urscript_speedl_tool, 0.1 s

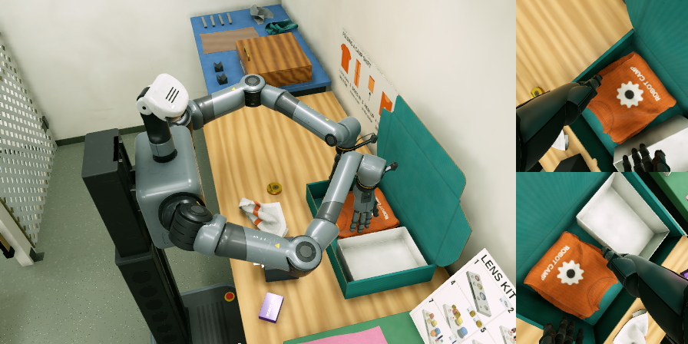R 269 1074 977, -20 67 71, 9 74 -67, 27, tips 58 103 74, 33 140 100, 6 153 101, -22 144 97. L 255 1075 1024, 11 67 -74, 20 -74 -64, 26, tips 58 -104 74, 33 -140 101, 6 -152 102, -22 -144 97. Base. Camera 1214, -4 69 72, 100 6 0

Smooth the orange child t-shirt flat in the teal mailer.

speedl(in_tool([0.003, 0.068, 0.058, -0.17, -0.07, 0.06]), a=5) # right
rq_move(184) # right
set_thumb([0.000, 0.000, 0.000]) # right
set_index([0.000, 0.000, 0.000]) # right
set_middle([0.000, 0.000, 0.000]) # right
set_ring([0.000, 0.000, 0.000]) # right
speedl(in_tool([0.011, -0.069, 0.061, 0.20, 0.01, 0.02]), a=5) # left
rq_move(187) # left
set_thumb([0.000, 0.000, 0.000]) # left
set_index([0.000, 0.000, 0.000]) # left
set_middle([0.000, 0.000, 0.000]) # left
set_ring([0.000, 0.000, 0.000]) # left
set_base([0.000, 0.000, 0.00])
